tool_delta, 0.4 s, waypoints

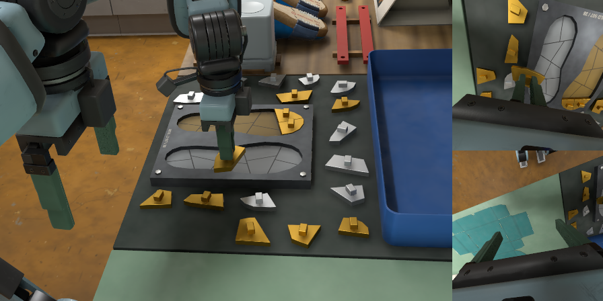R -180 396 500, 0 100 0, 23 0 97, 110. L -50 612 826, 0 100 0, 18 0 98, 11. Base. Camera 695, -5 60 80, 100 9 0

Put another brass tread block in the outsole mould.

R500500500 L482571502499500412489 B500500500
